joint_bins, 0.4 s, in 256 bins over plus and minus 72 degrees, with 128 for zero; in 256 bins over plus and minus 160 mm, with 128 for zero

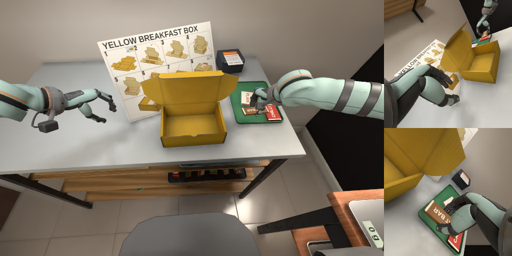R joints 64 76 -70 116 67 -66 84, 502 -268 955, -1 0 -100, 100 5 -1, 29, tips 12 17 105, 18 57 106, 4 59 105. L joints 129 85 -146 126 36 -1 78, 438 217 1038, 6 -28 -96, -81 55 -21, 28, tips 13 -19 105, 18 -60 105, 3 -60 105. Torso joints 284. Base. Camera 113 -6 1402, 58 -4 -81, -7 -100 1

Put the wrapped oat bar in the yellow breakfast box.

140 114 127 145 137 94 163 43 128 128 128 128 128 128 128 128 128 128 128 128 128 128 128 128 87 128 128 128 128 128 128 128 128 128 128 128 128 128
